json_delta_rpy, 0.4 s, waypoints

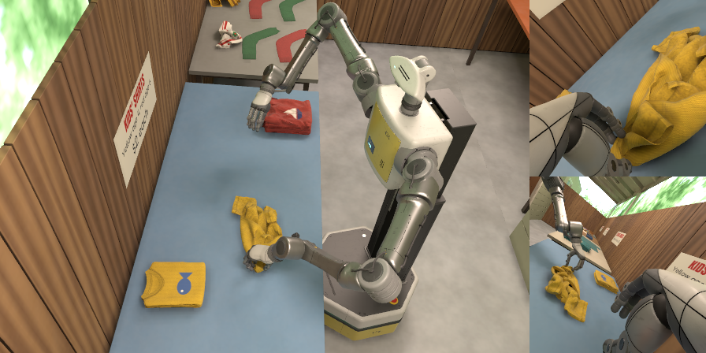R 494 -360 221, 26 34 -90, 54 73 43, 39, tips 14 23 134, 25 78 135, 6 79 135, -12 79 132. L 609 193 33, 0 0 -100, -80 60 0, 31, tips 15 -27 134, 25 -74 135, 6 -74 135, -12 -72 131. Base. Camera 877 1109 1590, -19 -64 -74, -97 23 4

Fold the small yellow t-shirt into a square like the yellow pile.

{"right": {"position": {"x": -0.1, "y": -0.1, "z": 0.0}, "thumb": {"thumb_x": -0.3, "thumb_y": 0.5, "thumb_z": 0.0}, "index": {"index_x": 0.0, "index_y": -0.1, "index_z": 0.0}, "middle": {"middle_x": 0.0, "middle_y": -0.6, "middle_z": 0.0}, "ring": {"ring_x": 0.0, "ring_y": -0.5, "ring_z": -0.1}}, "left": {"position": {"x": 0.3, "y": 2.6, "z": 14.9}, "rotation": {"roll": -0.1, "pitch": -0.3, "yaw": 0.0}, "grip": 0.28, "thumb": {"thumb_x": -0.1, "thumb_y": -0.6, "thumb_z": 0.0}, "index": {"index_x": -0.5, "index_y": 0.7, "index_z": 0.1}, "middle": {"middle_x": -0.1, "middle_y": 0.7, "middle_z": -0.1}, "ring": {"ring_x": 0.0, "ring_y": -0.9, "ring_z": 0.3}}, "base": {"forward": 0.0, "left": 0.1, "turn_left": 0.0}}
